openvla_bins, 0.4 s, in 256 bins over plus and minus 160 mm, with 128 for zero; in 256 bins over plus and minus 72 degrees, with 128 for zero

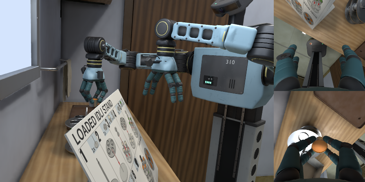R -180 35 941, -6 98 17, 72 -7 69, 16, tips 19 -16 130, 19 17 130, -19 18 130, -19 -17 130. L 88 13 792, -6 98 17, -67 -17 72, 112, tips 19 66 131, 19 -66 131, -19 -66 131, -19 66 131. Base. Camera 386, 7 -98 -17

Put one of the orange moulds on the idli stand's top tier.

127 117 61 128 128 128 3 128 128 128 128 128 128 128 128 128 128 128 128 128 128 128 128 128 128 255 128 128 128 128 128 128 128 128 128 128 128 128 128 128 128
